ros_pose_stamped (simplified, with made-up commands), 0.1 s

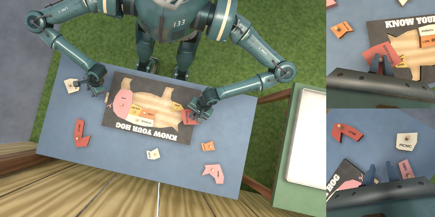R 410 -301 91, 35 -32 -88, -67 -74 0, 32. L 417 224 92, 42 -16 -90, -36 -93 0, 11. Base. Camera 500 84 1245, -8 -1 -100, -23 97 1
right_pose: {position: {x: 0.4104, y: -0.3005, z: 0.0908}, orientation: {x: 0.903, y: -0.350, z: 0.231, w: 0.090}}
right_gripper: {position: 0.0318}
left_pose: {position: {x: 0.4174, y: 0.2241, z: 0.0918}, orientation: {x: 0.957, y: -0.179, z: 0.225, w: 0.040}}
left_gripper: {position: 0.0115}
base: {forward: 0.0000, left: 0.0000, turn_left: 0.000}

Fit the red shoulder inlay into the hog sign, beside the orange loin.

right_pose: {position: {x: 0.4061, y: -0.3343, z: 0.0908}, orientation: {x: 0.897, y: -0.366, z: 0.229, w: 0.094}}
left_pose: {position: {x: 0.4241, y: 0.2110, z: 0.0918}, orientation: {x: 0.939, y: -0.258, z: 0.221, w: 0.058}}
left_gripper: {position: 0.0062}
base: {forward: -0.0001, left: 0.0001, turn_left: 0.000}
